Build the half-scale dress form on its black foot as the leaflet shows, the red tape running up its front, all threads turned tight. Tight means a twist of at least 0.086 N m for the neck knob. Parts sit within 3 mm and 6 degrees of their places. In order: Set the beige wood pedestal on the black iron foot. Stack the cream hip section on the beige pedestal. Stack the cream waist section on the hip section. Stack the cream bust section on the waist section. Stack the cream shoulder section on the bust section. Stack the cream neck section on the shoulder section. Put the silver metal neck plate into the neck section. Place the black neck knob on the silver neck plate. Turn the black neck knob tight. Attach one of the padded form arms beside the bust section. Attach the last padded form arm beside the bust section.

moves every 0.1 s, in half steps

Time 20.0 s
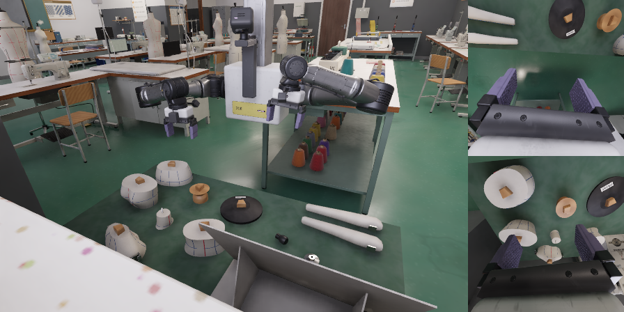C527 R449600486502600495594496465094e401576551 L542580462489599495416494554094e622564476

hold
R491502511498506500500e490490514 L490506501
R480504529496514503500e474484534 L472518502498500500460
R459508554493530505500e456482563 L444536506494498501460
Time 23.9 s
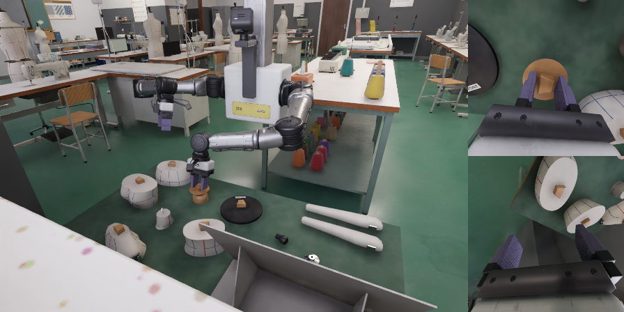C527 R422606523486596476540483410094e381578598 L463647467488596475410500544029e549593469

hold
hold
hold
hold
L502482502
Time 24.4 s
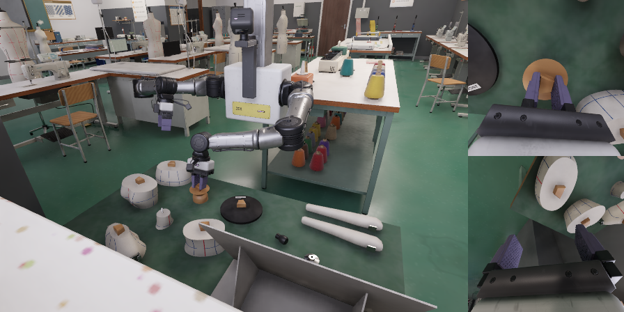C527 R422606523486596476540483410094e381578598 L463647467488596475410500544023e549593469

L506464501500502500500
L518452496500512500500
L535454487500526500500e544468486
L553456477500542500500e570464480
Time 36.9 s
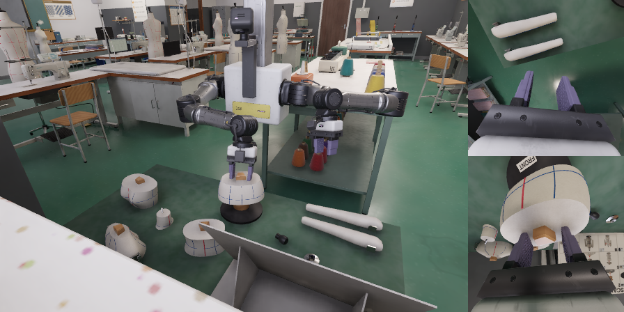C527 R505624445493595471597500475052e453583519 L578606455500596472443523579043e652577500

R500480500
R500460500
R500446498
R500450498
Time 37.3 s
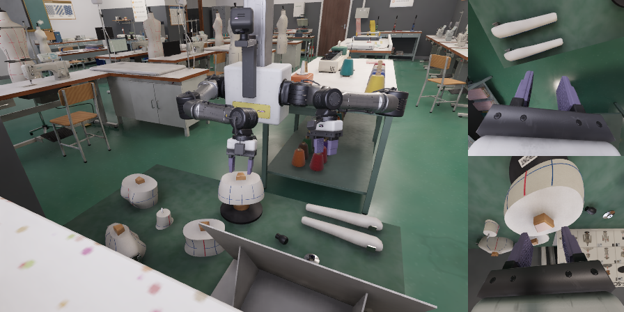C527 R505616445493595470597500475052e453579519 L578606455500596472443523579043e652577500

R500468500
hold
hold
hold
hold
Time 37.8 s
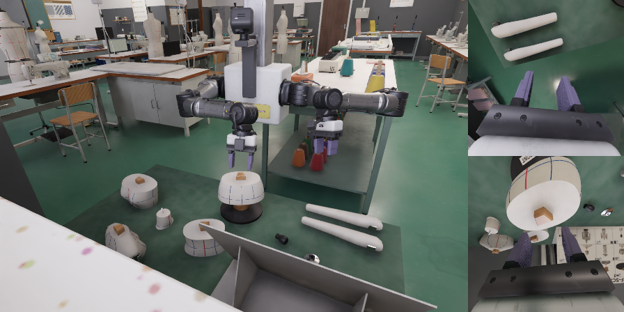C527 R505614445493595471597500475052e454577519 L578606455500596472443523579043e652577500

R500492500e502488500 L500492500e500488502
R500478500e502474500 L500476500e502474500
R500460500e502460500 L500460500e500462498
R500448498e502454500 L500450500e500458498
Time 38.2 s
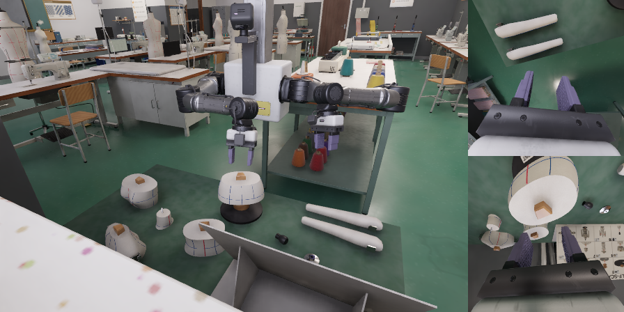C527 R505608445492595471597500475052e454572519 L578601455500596472443523579043e652572500

R500450498e502454500 L500452498e500458500
R500460500e502460500 L500460500e500462498
R500464502e500464500 L500464500e500464500
R500468500e500466500 L500468500e500466500
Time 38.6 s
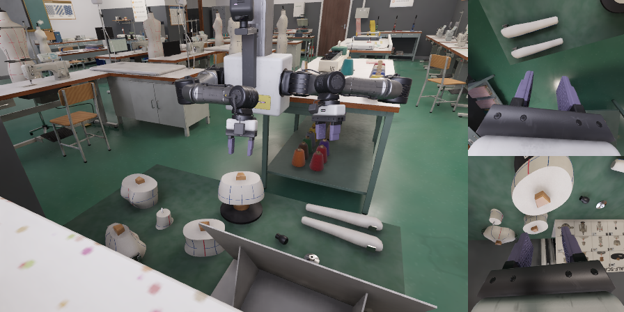C527 R505599445493595471597500475052e454564519 L578592455500596472443523579043e652564500

R500468500e500468500 L500468500e500468500
R500470500e500470500 L500470500e500470500
R500468500e500468500 L500468500e500468500
R500468500e500468500 L500468500e500468500
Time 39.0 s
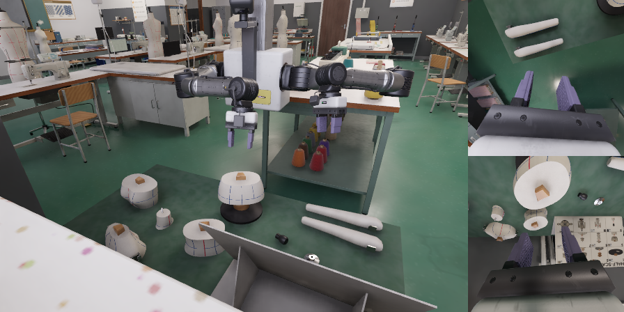C527 R505593445493595471597500475052e454557519 L578586455500596472443523579043e652558500

R500468500e500468500 L500468500e500468500
R500474500e500472500 L500472500e502468500
R500484500e500478500 L500484500e502474502
hold
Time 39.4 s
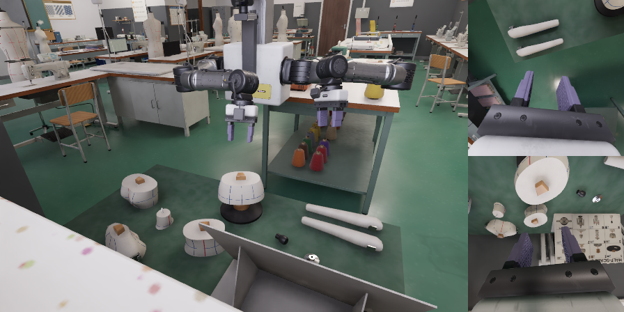C527 R505588445492595470597500475052e454551519 L578581455500596472443523579043e652551500

hold
hold
hold
hold
B500500505
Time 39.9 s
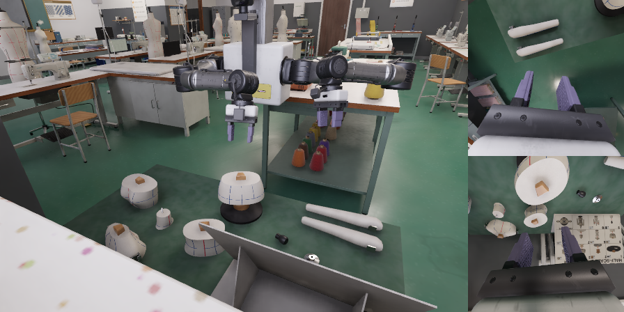C527 R505588445493595471597500475052e454551519 L578581455500596472443523579043e652551500

B500500515
B500500528
B500500541
B500500553
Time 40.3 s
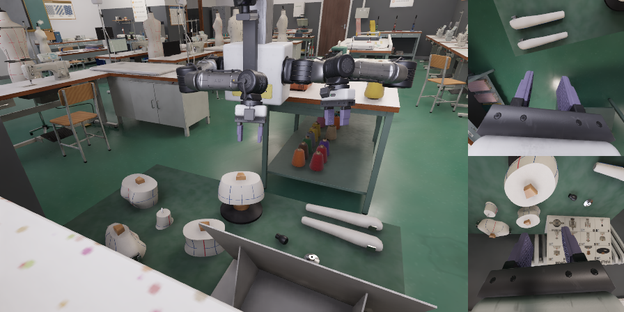C527 R515588443495595470598500482052e459551514 L588581458502596472438523575043e658551509

B500500563
B500500570
B500500576
B500500580
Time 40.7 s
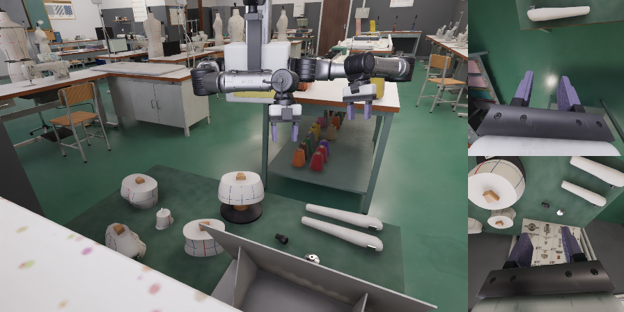C527 R544588443500595470600500502052e476551502 L613581472508596473425524561043e672551535

B500500581
B500500580
B500500577
B500500572
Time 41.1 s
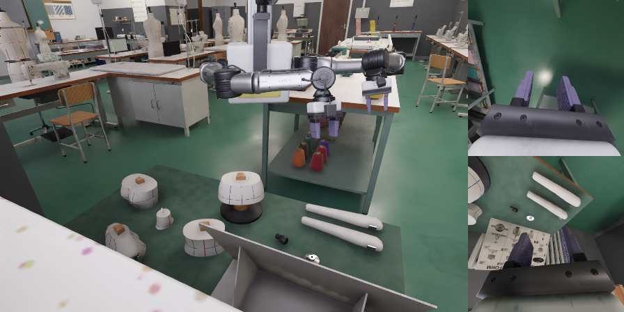C527 R578588450507595471597500524052e498551492 L638581494514596475413523543043e682551569

B500500564
B500500555
B500500544
B500500532
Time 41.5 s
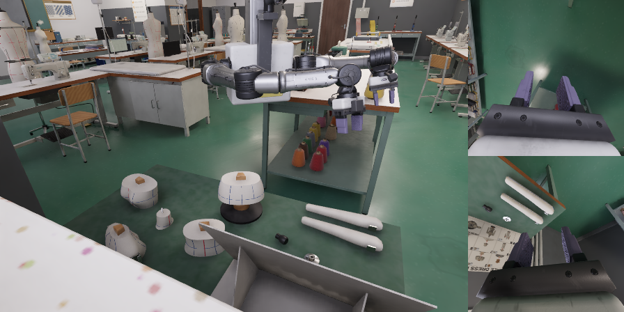C527 R600588460512595472592500540052e515551488 L653581513517596478407523528043e684551594

B500500519
hold
hold
hold
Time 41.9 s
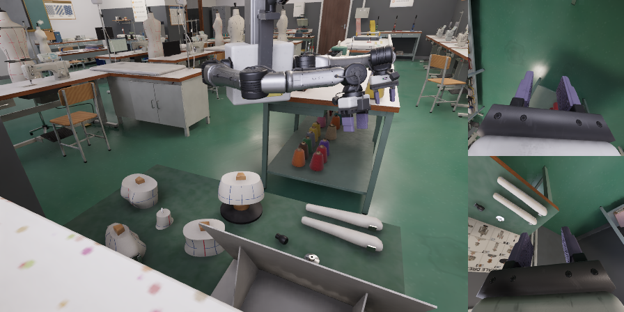C527 R605588462513595472590500543052e518551487 L655581517518596478406523525043e684551599

hold
hold
R479506493500502500500
R453512480500504500503
